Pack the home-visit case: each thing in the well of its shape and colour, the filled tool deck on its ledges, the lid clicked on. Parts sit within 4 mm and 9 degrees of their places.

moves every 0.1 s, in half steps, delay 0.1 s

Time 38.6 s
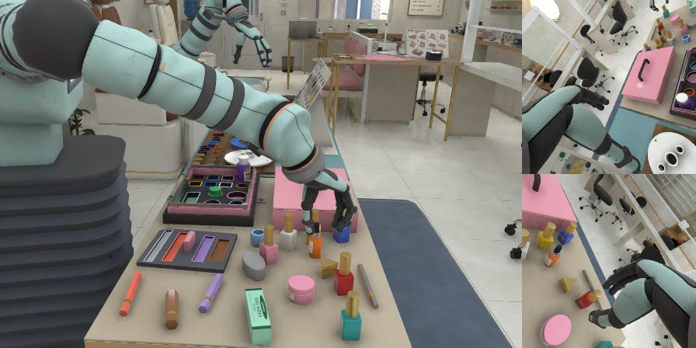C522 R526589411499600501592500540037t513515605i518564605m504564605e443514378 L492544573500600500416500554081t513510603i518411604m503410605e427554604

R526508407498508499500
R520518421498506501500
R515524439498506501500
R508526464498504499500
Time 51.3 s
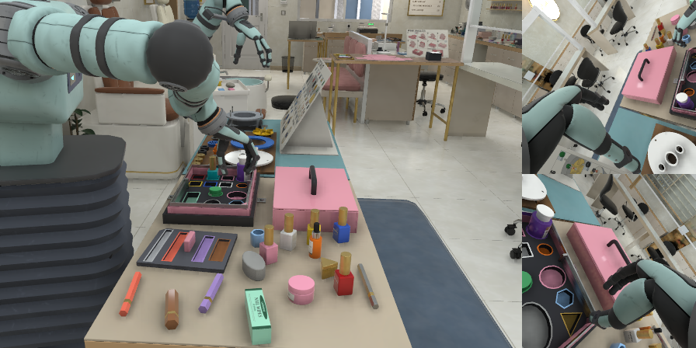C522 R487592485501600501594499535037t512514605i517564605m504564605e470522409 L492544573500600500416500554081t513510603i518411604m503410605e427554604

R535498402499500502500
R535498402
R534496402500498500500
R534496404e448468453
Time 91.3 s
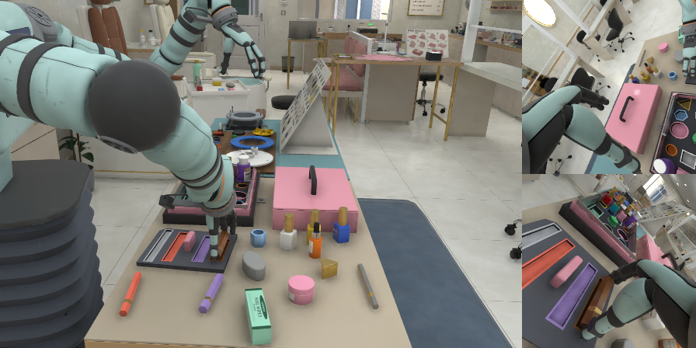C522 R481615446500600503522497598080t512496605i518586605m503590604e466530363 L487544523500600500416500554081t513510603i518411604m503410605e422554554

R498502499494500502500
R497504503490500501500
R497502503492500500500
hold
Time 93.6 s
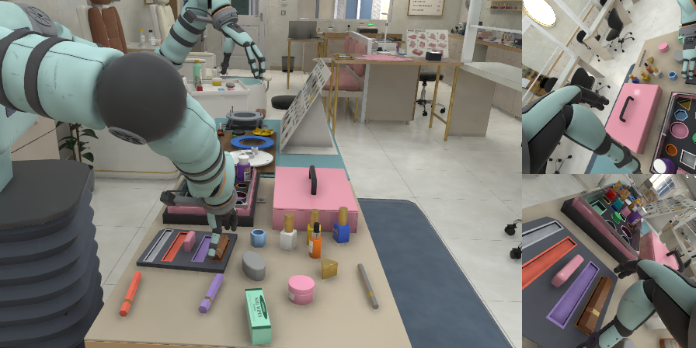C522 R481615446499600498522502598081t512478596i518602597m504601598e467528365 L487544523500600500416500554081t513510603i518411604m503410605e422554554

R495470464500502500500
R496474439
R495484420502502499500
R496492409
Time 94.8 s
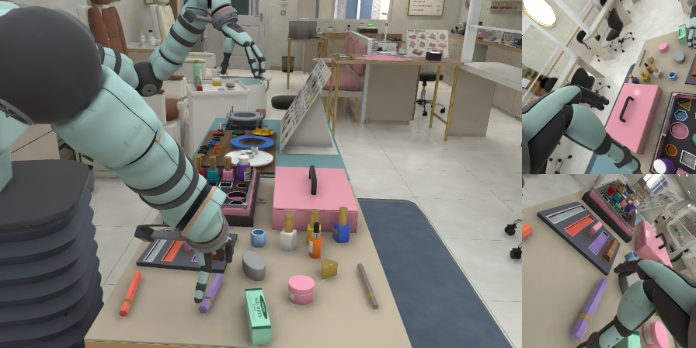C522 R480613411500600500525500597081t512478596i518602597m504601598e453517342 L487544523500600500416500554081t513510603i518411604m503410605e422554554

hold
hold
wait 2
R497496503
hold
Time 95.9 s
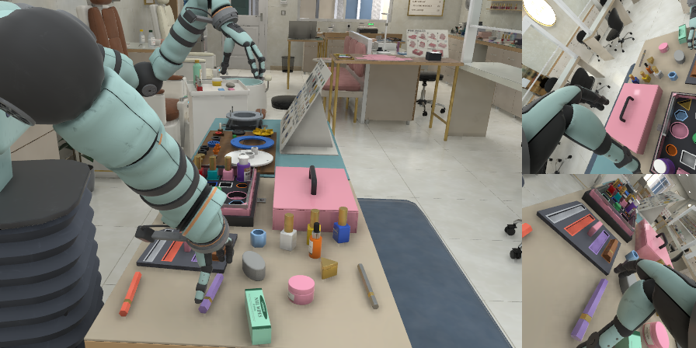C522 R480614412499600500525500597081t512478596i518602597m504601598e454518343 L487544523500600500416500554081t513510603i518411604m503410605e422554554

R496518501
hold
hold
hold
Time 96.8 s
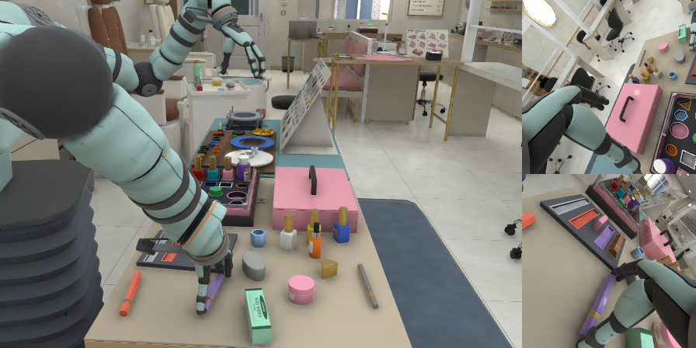C522 R480618412499600500525500597081t512485601i518593602m504594603e455521344 L487544523500600500416500554081t513510603i518411604m503410605e422554554

Rt501512503i500491503m500496501
hold
Ri499490503
Rt500510502
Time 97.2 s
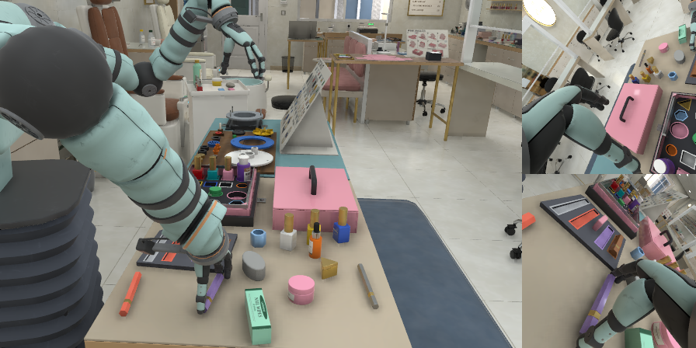C522 R480618412499600500525500597081t513487602i518593603m504590604e455521344 L487544523500600500416500554081t513510603i518411604m503410605e422554554

hold
hold
Rt500508502m500505499
Rm500506499
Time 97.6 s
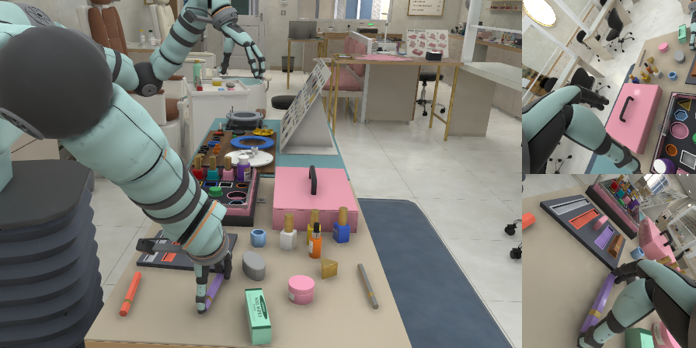C522 R480618412499600500525500597081t513489602i518593602m504590604e455521344 L487544523500600500416500554081t513510603i518411604m503410605e422554554

Rm500506499
Ri500489504
hold
hold
hold
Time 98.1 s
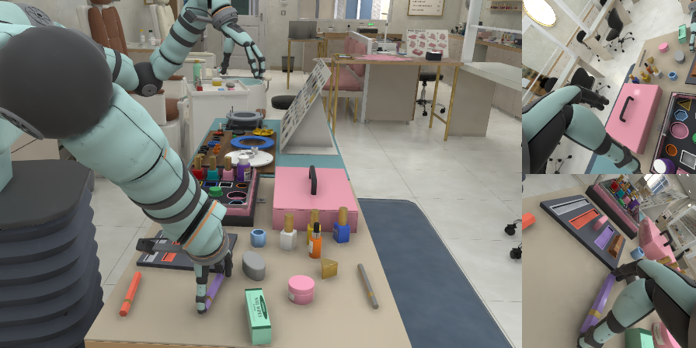C522 R480618412499600500525500597081t513488602i518594602m503597603e455521344 L487544523500600500416500554081t513510603i518411604m503410605e422554554

R498498501
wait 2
R498486501
R497472503
R493458519502500499500e494488493
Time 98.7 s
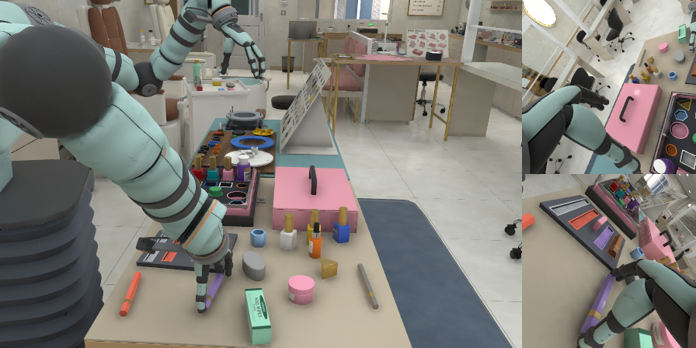C522 R480617412500600500525500597081t512488602i518593603m503597603e455520343 L487544523500600500416500554081t513510603i518411604m503410605e422554554

R489452541502498499500e500492500
R483456568502496499500e513504515
R478466588504496499500
R477478599504496499500
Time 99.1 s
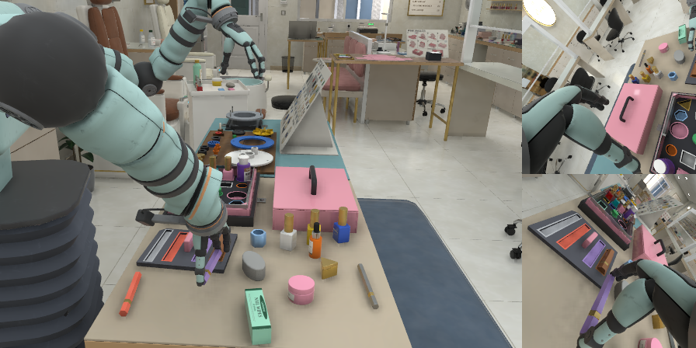C522 R478609420500600501524499597081t512487602i518593603m503597603e455519344 L487544523500600500416500554081t513510603i518411604m503410605e422554554

R475490599504496499500
R478502586504496499500
R481510568504496499500
R488516543504498499500
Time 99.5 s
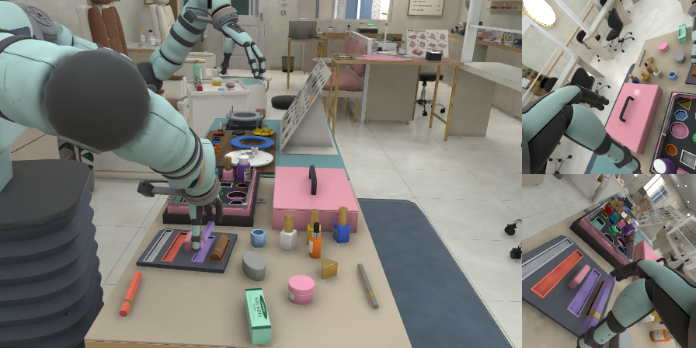C522 R474607441500600503521497598081t512487602i518593603m503597603e461528353 L487544523500600500416500554081t513510603i518411604m503410605e422554554

R494520521
R496514507
R496502501
hold
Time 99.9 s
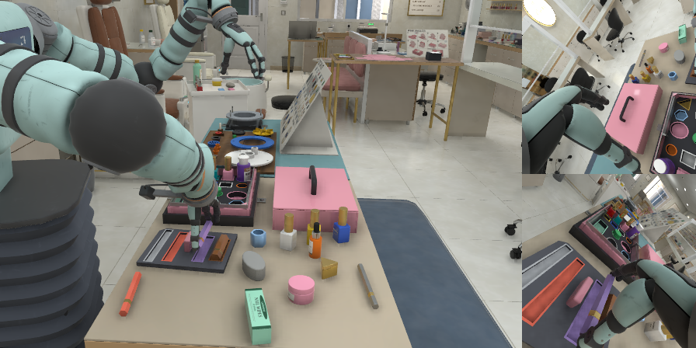C522 R472611448500600505520495598081t512487602i518593603m503597603e463534358 L487544523500600500416500554081t513510603i518411604m503410605e422554554

hold
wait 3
R499498498
hold
hold
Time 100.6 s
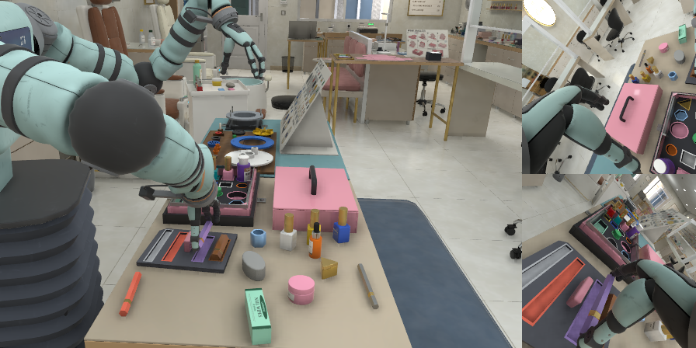C522 R472611447500600505520495598081t512487602i518593603m503597603e463534358 L487544523500600500416500554081t513510603i518411604m503410605e422554554

hold
R498504499
R496512499502500499500
R496516499
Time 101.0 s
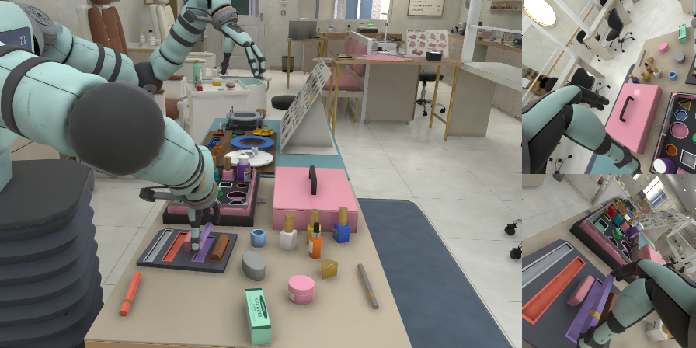C522 R472612447500600505520495598081t512487602i518593603m503597603e463534358 L487544523500600500416500554081t513510603i518411604m503410605e422554554

R498514501504500499500
R498510501
R498506501
R498504499
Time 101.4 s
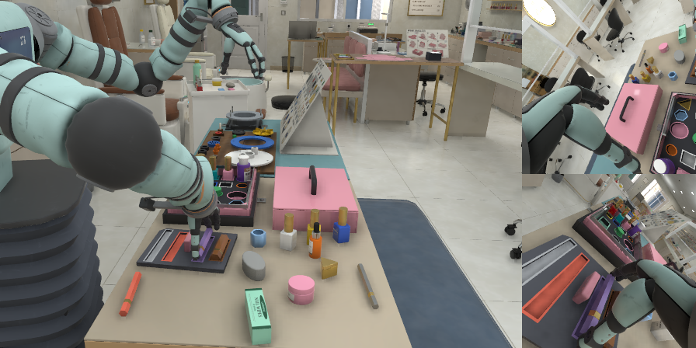C522 R472615447501600507520493598081t512487602i518593603m503597603e462538357 L487544523500600500416500554081t513510603i518411604m503410605e422554554

R498502499
R498500499
R497498497498500501500
R498500499494500502500
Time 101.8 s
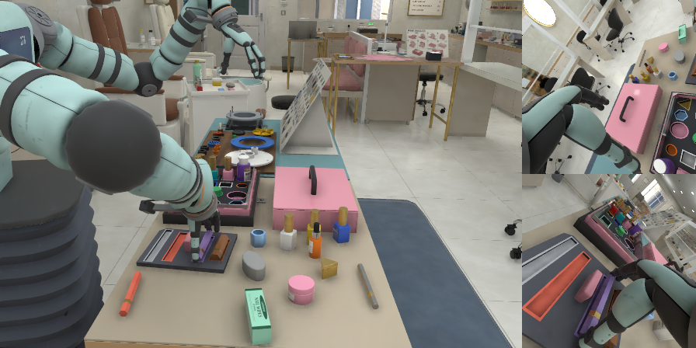C522 R472616447501600507520493598081t512487602i518593603m503597603e461539357 L487544523500600500416500554081t513510603i518411604m503410605e422554554

R498502501492500500500
R498500501494500500500
hold
hold
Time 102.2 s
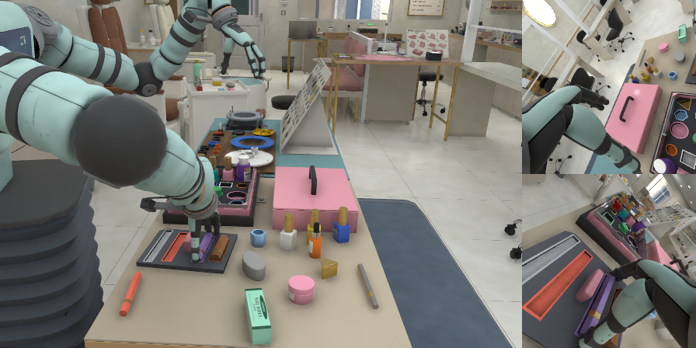C522 R472617447500600502520498598081t512487602i518593603m503597603e463538359 L487544523500600500416500554081t513510603i518411604m503410605e422554554

hold
Rt500504501i500495502
Rt499500500i500499500
Rt500499499i500501499m500501499
Rt500498499i500501499m500502499
Rt500498499i500502499m500503498
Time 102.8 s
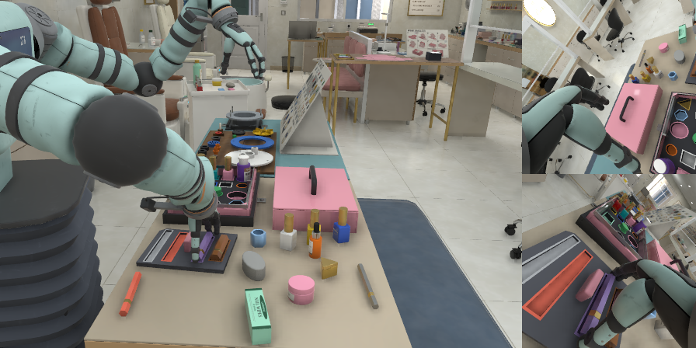C522 R472617447500600502520498598081t512486601i519594602m503597603e463538359 L487544523500600500416500554081t513510603i518411604m503410605e422554554

Rt500497499i500503499m500504498
Rt500493496i500509494m500507495
Rt501492495i499508494m500505495
Rt501493495i499505495
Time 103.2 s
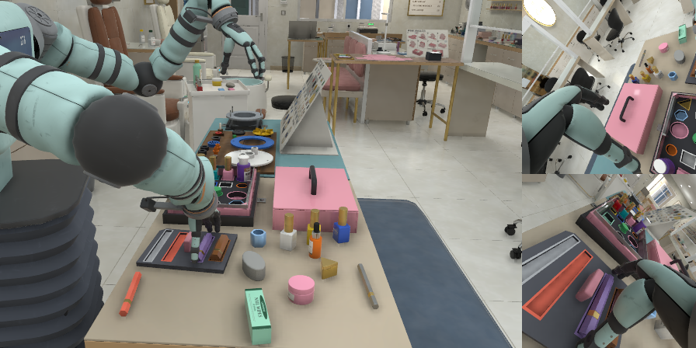C522 R472617447500600502520498598081t512481599i519600599m503603599e463538359 L487544523500600500416500554081t513510603i518411604m503410605e422554554

Rt500496497
Rm500499500
Rm500499500
R498490501
R498478499
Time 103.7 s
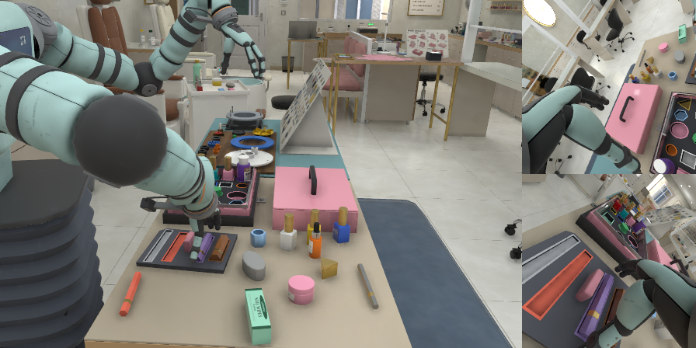C522 R472617447500600502520498598081t513476595i518603595m503604596e463538359 L487544523500600500416500554081t513510603i518411604m503410605e422554554

R503466489500498500500
R511458474500494500500
R521460452499490502500
R531468428499486502500
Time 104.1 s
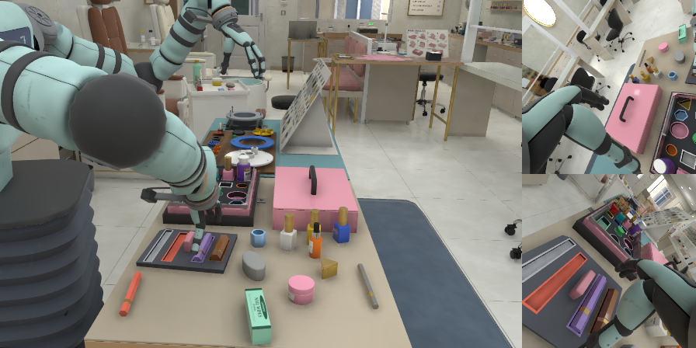C522 R474610444501600502517498598081t513476595i518603595m503603596e463531357 L487544523500600500416500554081t513510603i518411604m503410605e422554554

R541476415498486501500
R546486411498486499500
R544492410500482500500
R543496406500482500500
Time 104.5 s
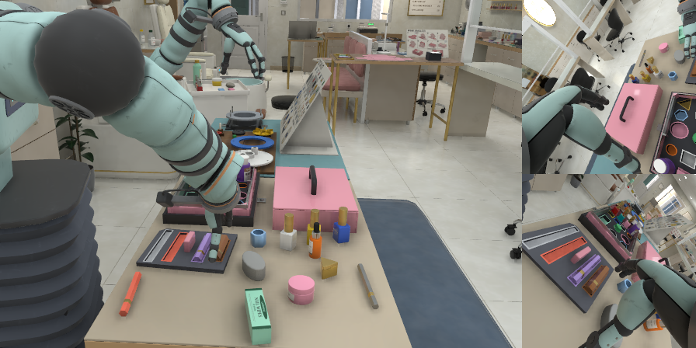C522 R482606427500600501507499600081t512476595i518603595m503603596e459519349 L487544524500600500416500554081t513510603i518411604m503410605e422554554

R543498408498482501500
R543498412498484501500
R537500422500486500500
R531506435498488501500e498512499
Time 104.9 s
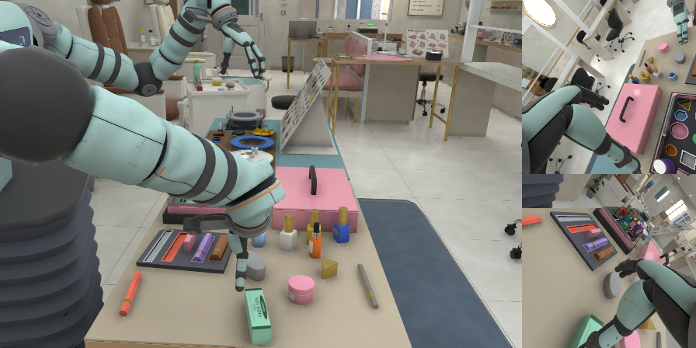C522 R492605406500600501494499600081t512476595i518603595m503603596e451525339 L487544523500600500416500554081t513510603i518411604m503410605e422554554

R523514451498492499500e504510505
R513518473498494499500
R505514488
R499506496
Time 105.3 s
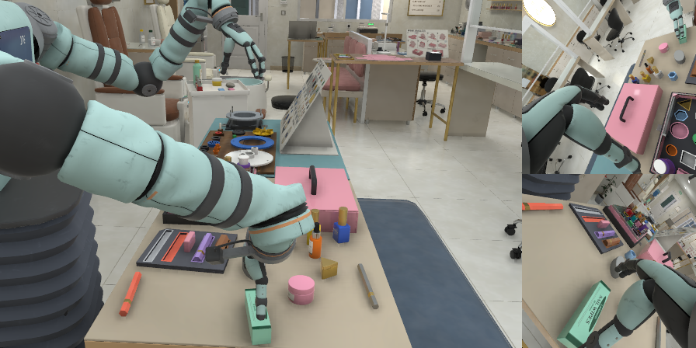C522 R498609395500600500486500599081t512476595i518603595m503603596e450528339 L487544523500600500416500554081t513510603i518411604m503410605e422554554

hold
R498496501
hold
R499504502
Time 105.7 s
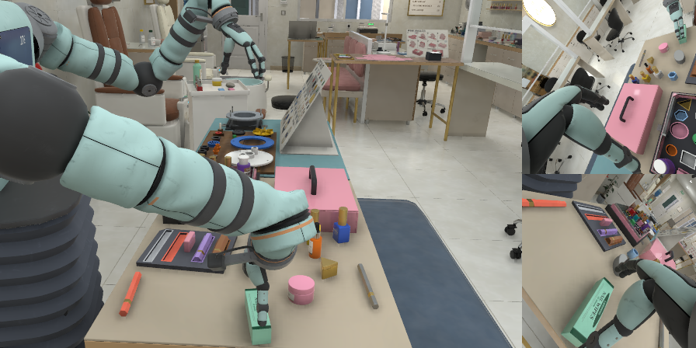C522 R498610395500600500486500599081t512476595i518603595m503603596e451529339 L487544523500600500416500554081t513510603i518411604m503410605e422554554

R499516502502502499500e501524504
R499524502e499530504
R498524501e502526506
R498514501
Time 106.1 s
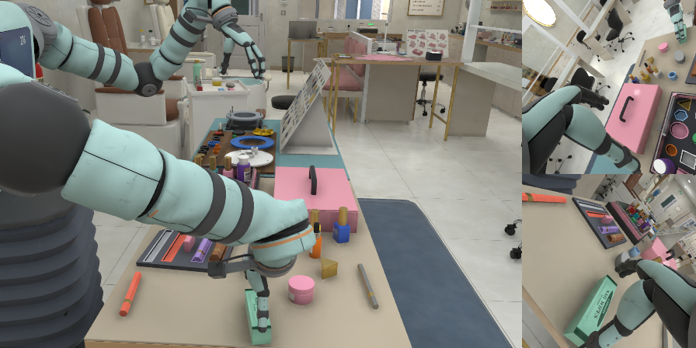C522 R498613395500600501487499599081t512476595i518603595m503603596e451532340 L487544523500600500416500554081t513510603i518411604m503410605e422554554

hold
hold
hold
hold
Rt500502502i500498502m500498502
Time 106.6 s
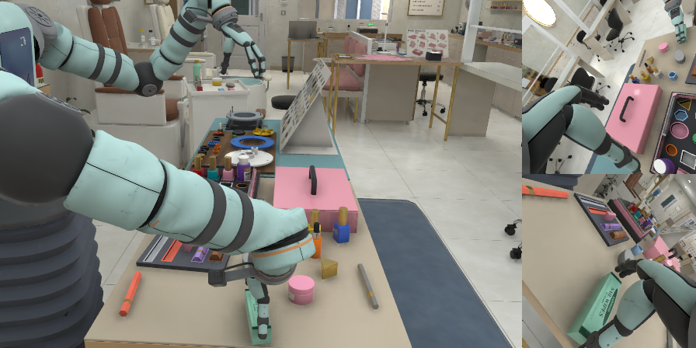C522 R498616395500600501487499599081t512476595i518603595m503603596e451534340 L487544523500600500416500554081t513510603i518411604m503410605e422554554

R498498501t500507505i500492506m500492506
Rt500511507i500488508m500489508
Rt500508505i500495503m500499501
Rt500502500i500497500m500499499
Rt501506501i500495501m500499499
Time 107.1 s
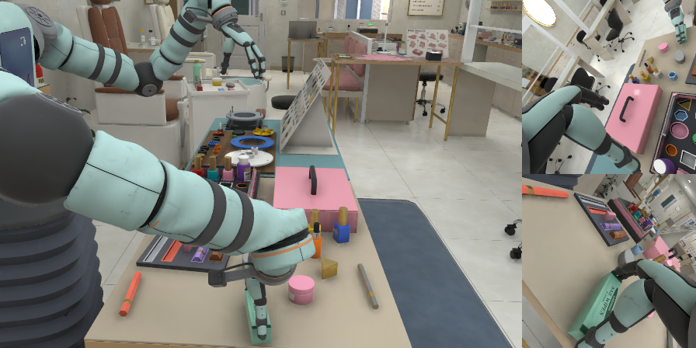C522 R498616395500600501487499599081t512483600i518596601m503596603e451534340 L487544523500600500416500554081t513510603i518411604m503410605e422554554

Rt501509502i500493502m500496500
Rt500510503i500492503m500496501
Rt500509503
Rt500511503i499490504m500496502
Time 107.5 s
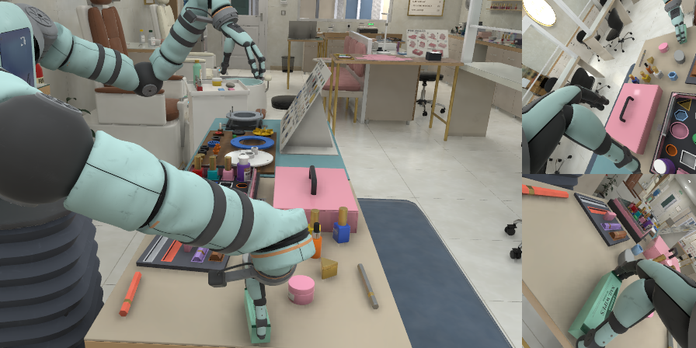C522 R498616395500600501487499599081t513485600i518594600m503595601e451534340 L487544523500600500416500554081t513510603i518411604m503410605e422554554

Rm500495502
Rt500512503m500497503
Rt500511503i500490503m500497503
Ri500491503
Rm500497503
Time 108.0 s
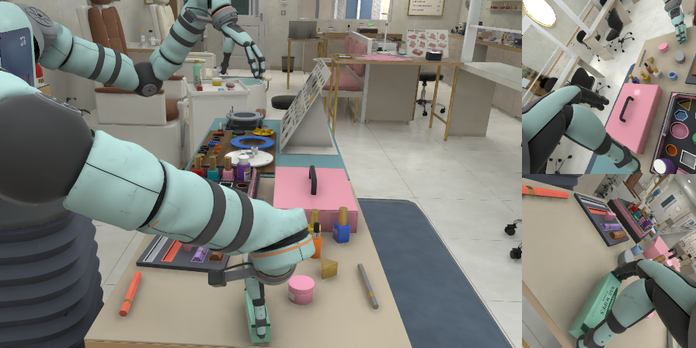C522 R498616395500600501487499599081t513486601i518594601m503594604e451534340 L487544523500600500416500554081t513510603i518411604m503410605e422554554

hold
Rm500495502
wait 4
R498480501
R495464506
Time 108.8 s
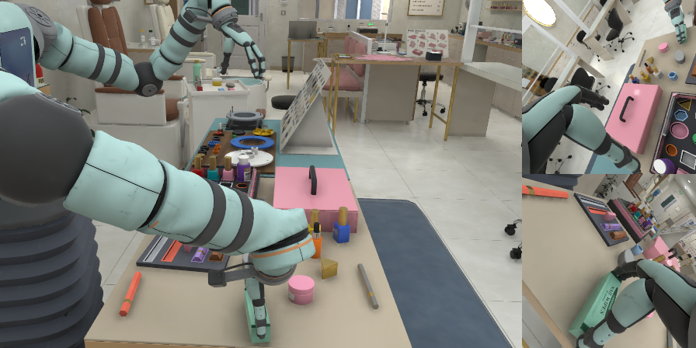C522 R498615395500600501487499599081t513487601i518595601m503594605e451534340 L487544523500600500416500554081t513510603i518411604m503410605e422554554

R489452520498502501500
R482446539
R475450562501502502500
R468460581501504502500
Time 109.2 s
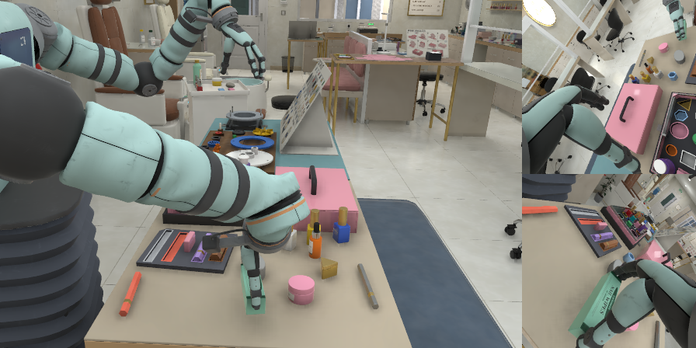C522 R496605401500600500488500599081t513487601i518595601m503594605e450528339 L487544523500600500416500554081t513510603i518411604m503410605e422554554

R464470590499506502500e524480526
R462480595499504502500e532484536
R460488596501504502500e537490545
R460494596501504504500
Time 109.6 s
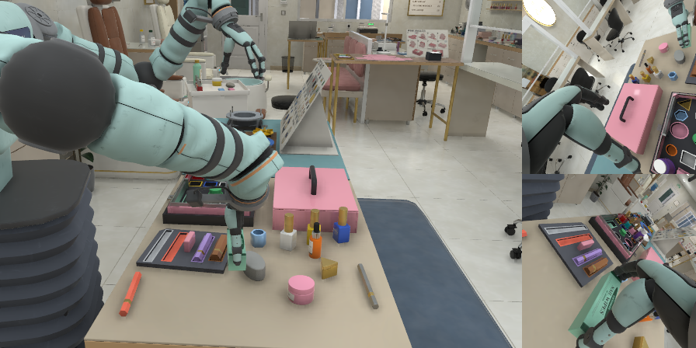C522 R488600421498600499492501600081t513487601i518595601m503594605e455524344 L487544523500600500416500554081t513510603i518411604m503410605e422554554

R460494597501506504500
R460496597501506502500
R460496596501504502500
R460496596499504502500e535486583
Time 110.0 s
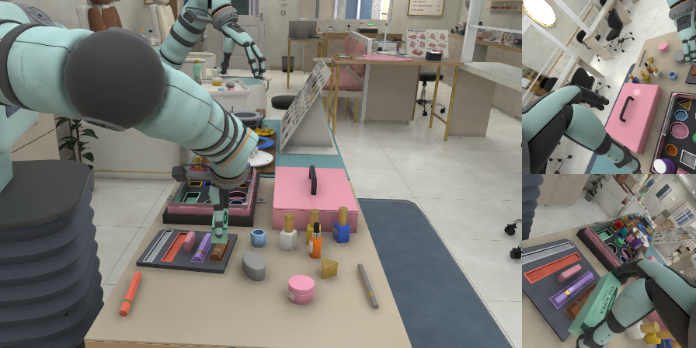C522 R480600443496600499496501600081t513487601i518595601m503594605e463522357 L487544523500600500416500554081t513510603i518411604m503410605e422554554

R462496595499506502500e533482588
R462496595501506502500e526488594
R459498594501504502500
R459496594501504502500
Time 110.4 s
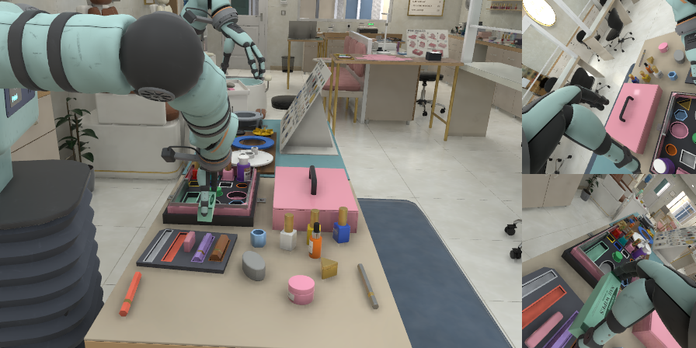C522 R472600464493600498499502600081t513487601i518595601m503594605e471519376 L487544523500600500416500554081t513510603i518411604m503410605e422554554

R460498596501506502500
R462496595501506502500
R462498591502506501500
R464502584502506501500
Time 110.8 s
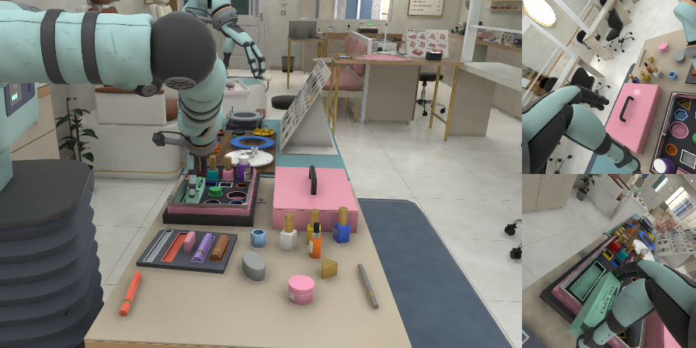C522 R463600485491600498503502600081t513487601i518595601m503594605e472519397 L487544524500600500416500554081t513510603i518411604m503410605e422554554

R473516564
R482530543
R491532519502502499500
R497526503
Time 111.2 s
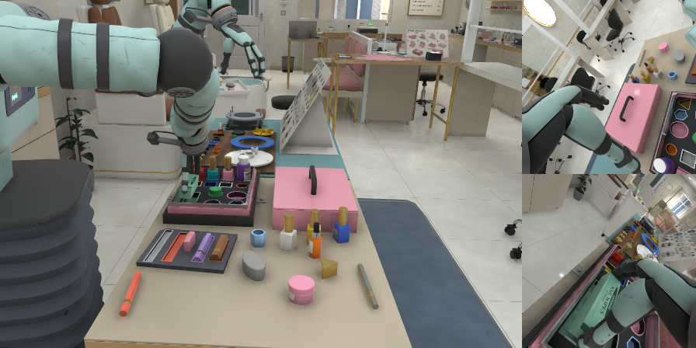C522 R458605498490600499505502600081t513487601i518595601m503594605e470525411 L487544524500600500416500554081t513510603i518411604m503410605e422554554

R499514496
R499504496
hold
hold
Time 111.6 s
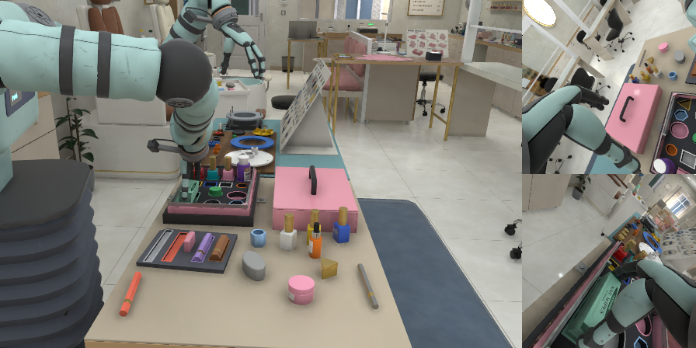C522 R458609499490600499505501600081t513487601i518595601m503594605e469529412 L487544524500600500416500554081t513510603i518411604m503410605e422554554

hold
hold
R499496496
hold
R499496496
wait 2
R497502497501500502500
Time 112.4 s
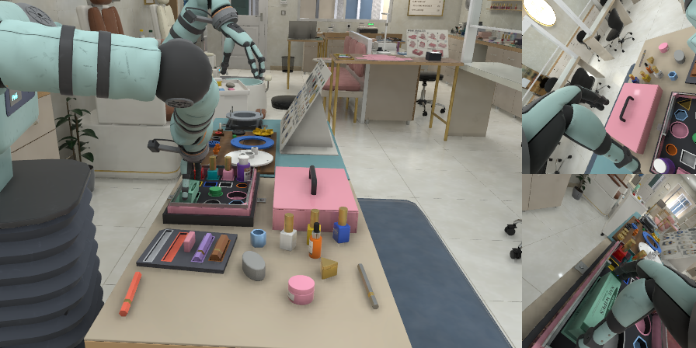C522 R458608498491600499505501600081t513487601i518595601m503594605e469529412 L487544524500600500416500554081t513510603i518411604m503410605e422554554

R497508497
R499506498
R499504498
R500502500
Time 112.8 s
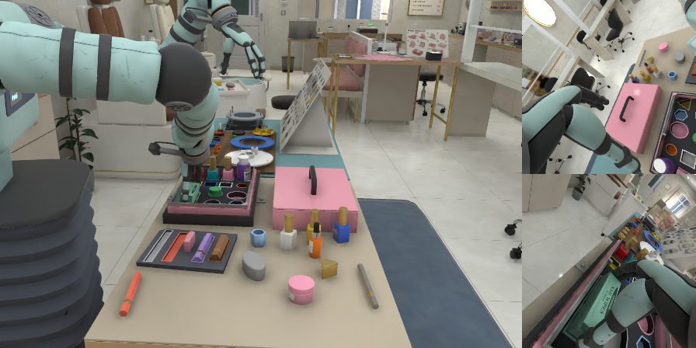C522 R458610498490599499505501600081t513487601i518595601m503594605e469530412 L487544524500600500416500554081t513510603i518411604m503410605e422554554

hold
R498500499501500498500
R495502497502500493500e499500504
R493504496502500491500e499502502
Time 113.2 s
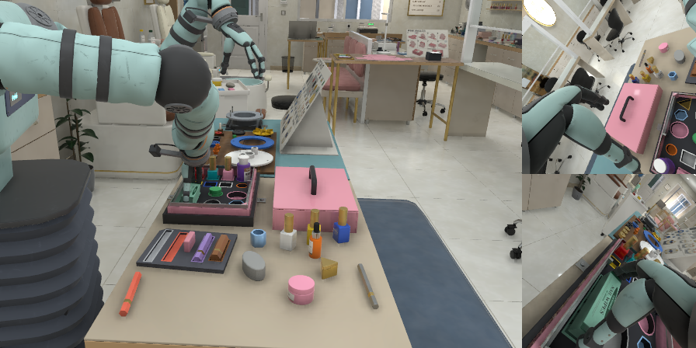C522 R459611499491600500505501600081t513487601i518595601m503594605e469531412 L487544524500600500416500554081t513510603i518411604m503410605e422554554

R493502496502500491500
R495500497502500493500
R497498497
hold
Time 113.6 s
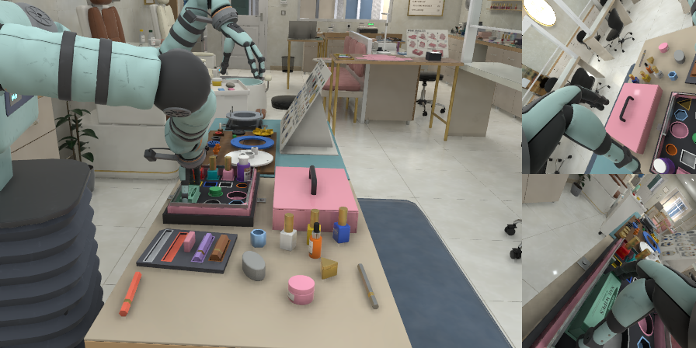C522 R458612499496600501505499600081t513487601i518595601m503594605e469532412 L487544524500600500416500554081t513510603i518411604m503410605e422554554

hold
R499504498t500507502i500493503m500499500
R498510499t500502501i500498501
R497506497t500499500i500500499m500501500
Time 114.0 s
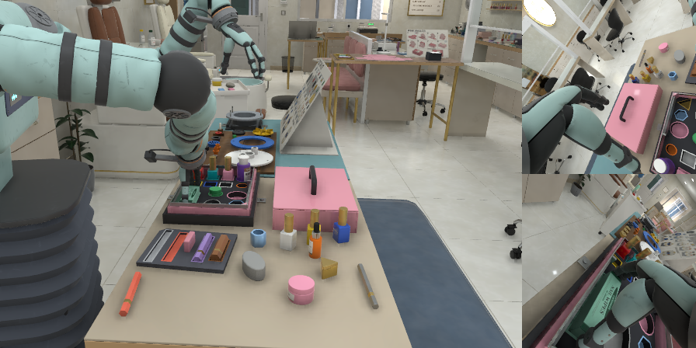C522 R458613499496600501505499600081t513487601i518595601m503595605e469533412 L487544524500600500416500554081t513510603i518411604m503410605e422554554

Rt500499499i500501499m500501499
Rt500499499i500501499m500502499
R498494499t498499499i500502499m500502499
R498484499t500496497i500505496m500506495
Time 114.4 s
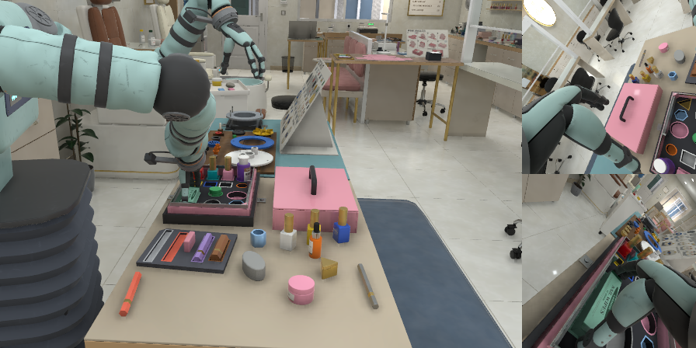C522 R458614498496600501505499600081t513484600i518597599m503597604e468534412 L487544524500600500416500554081t513510603i518411604m503410605e422554554

R499472496t501493495i500506496m500506494
R502458491500504500500t499495497i500503498m500504495
R506448484500508500500t500497499i500500501m500501498
R513444467499514498500
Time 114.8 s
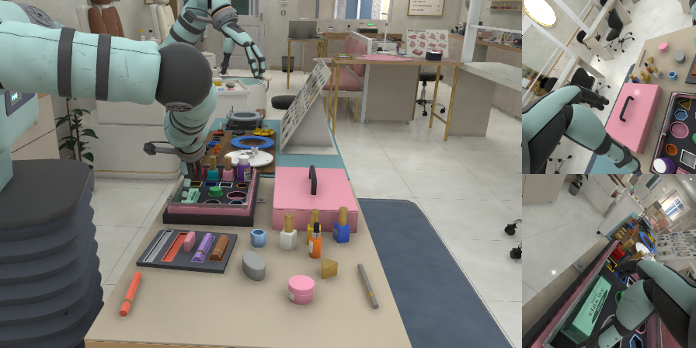C522 R459607498496600501508499600081t512478597i518602596m503602599e469530410 L487544524500600500416500554081t513510603i518411604m503410605e422554554

R523444451499522496500m500499500
R529458443499526498500
R530472441499526498500e507480446
R526484448498524499500
